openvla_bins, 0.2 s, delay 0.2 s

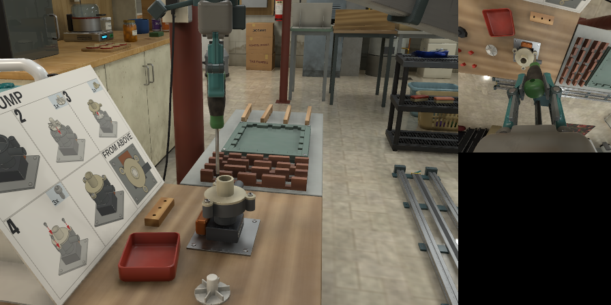R -21 -113 715, 0 94 35, 0 -35 94, 32. Base. Camera 407, 0 -94 -35

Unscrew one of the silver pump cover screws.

127 127 128 128 205 156 0 128 128 128
